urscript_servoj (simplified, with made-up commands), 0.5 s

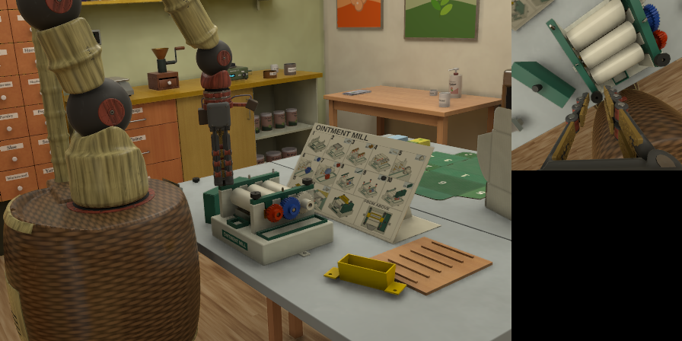R joints -9 -18 36 132 0 30 -148, 313 44 872, 0 0 -100, -40 -92 0, 29. Torso joints 144. Base. Camera -219 -1152 1254, 44 85 -28, 88 -47 -6
servoj([-0.1526, -0.3118, 0.6276, 2.3009, -0.0023, 0.5214, -2.5792])
rq_move(198)
set_torso([0.144])
set_base([0.000, 0.000, 0.0000])

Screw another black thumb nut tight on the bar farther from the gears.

servoj([-0.1518, -0.3109, 0.6264, 2.3005, -0.0050, 0.5240, -2.8618])
rq_move(233)
